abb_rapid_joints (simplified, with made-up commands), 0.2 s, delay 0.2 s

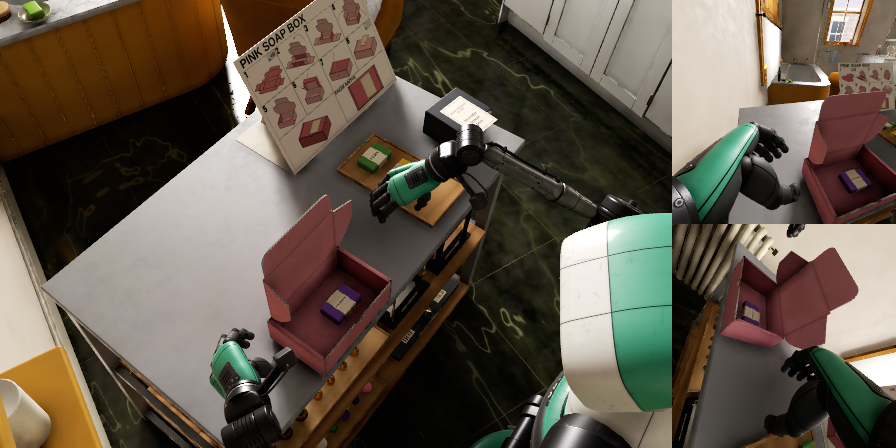R joints 38 44 -14 107 63 -77 -36, 562 -242 851, 22 -11 -97, 54 84 3, 66, tips 15 6 124, 21 87 125, 4 88 126, -13 89 121, -27 90 109. L joints 31 34 0 116 60 -74 35, 555 186 929, 8 -64 -76, -100 -1 -10, 47, tips 15 -16 125, 21 -78 125, 4 -78 126, -12 -78 122, -27 -80 109. Torso joints 178. Base. Camera 173 475 1904, 36 -47 -81, -80 -60 -1
T_ROB_R: MoveAbsJ [38.5,44.1,-14.4,106.7,62.9,-77.2,-35.9], v10, fine, tool0;
T_ROB_R: g_MoveTo 66.1;
T_ROB_R: Set_thumb [15.2,6.4,124.4];
T_ROB_R: Set_index [21.2,86.9,125.1];
T_ROB_R: Set_middle [4.0,88.0,125.5];
T_ROB_R: Set_ring [-12.9,88.6,121.3];
T_ROB_R: Set_little [-27.4,90.0,108.9];
T_ROB_L: MoveAbsJ [30.6,34.5,0.1,115.6,59.8,-74.4,34.6], v10, fine, tool0;
T_ROB_L: g_MoveTo 46.6;
T_ROB_L: Set_thumb [15.0,-16.2,124.8];
T_ROB_L: Set_index [21.1,-77.9,125.3];
T_ROB_L: Set_middle [3.9,-77.5,125.5];
T_ROB_L: Set_ring [-12.4,-77.9,121.9];
T_ROB_L: Set_little [-27.0,-79.9,109.3];
Set_torso [178.0];
Set_base [0.0,0.0,0.0];

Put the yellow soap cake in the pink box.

T_ROB_R: MoveAbsJ [41.4,43.0,-14.0,97.9,45.5,-75.0,-14.2], v300, fine, tool0;
T_ROB_R: Set_thumb [15.1,6.9,124.4];
T_ROB_R: Set_index [21.2,87.4,125.1];
T_ROB_R: Set_middle [3.9,87.8,125.6];
T_ROB_R: Set_ring [-12.9,88.4,121.3];
T_ROB_R: Set_little [-27.5,90.7,108.7];
T_ROB_L: g_MoveTo 46.5;
T_ROB_L: Set_thumb [14.9,-16.2,124.8];
T_ROB_L: Set_middle [4.0,-76.9,125.1];
T_ROB_L: Set_ring [-12.4,-77.8,121.8];
T_ROB_L: Set_little [-27.7,-79.4,109.5];
